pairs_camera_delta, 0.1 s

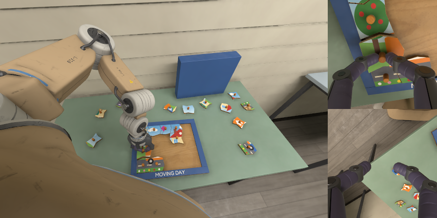R 404 165 255, 0 62 79, -85 -41 32, 33, tips 0 -25 146, 0 25 146. L -94 186 586, 0 62 78, 100 5 -4, 7, tips 0 12 146, 0 -12 147. Base. Head 31 52. Camera 629, 0 -62 -78

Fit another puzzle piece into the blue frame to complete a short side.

R: position x=+0 y=+0 z=+0 grip=+1 thumb thumb_x=+0 thumb_y=+0 thumb_z=+0 index index_x=+0 index_y=+1 index_z=+0 | L: position x=+0 y=+4 z=+5 rotation rx=+0.4 ry=+0.1 rz=-0.6 grip=-7 thumb thumb_x=+0 thumb_y=-6 thumb_z=-2 index index_x=+0 index_y=+8 index_z=-3 | head pan=-0.1 tilt=+0.0
